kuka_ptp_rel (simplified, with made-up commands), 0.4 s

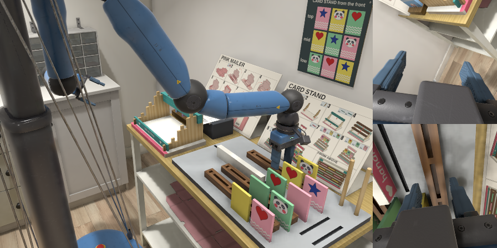R joints 30 25 64 0 -89 -110, 518 -464 71, 0 0 -100, 99 -17 0, 50. L joints 78 -6 95 57 -109 -166, 301 411 130, 71 -49 -50, -63 -13 -76, 94. Torso joints 768. Base. Camera -318 -932 666, 59 67 -44, 75 -66 -1

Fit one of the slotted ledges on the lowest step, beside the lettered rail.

R: PTP_REL {A1 0.39, A2 0.70, A3 -2.50, A4 0.02, A5 1.78, A6 -0.39}
L: PTP_REL {A1 -0.04, A2 -0.09, A3 0.14, A4 0.00, A5 0.03, A6 0.04}
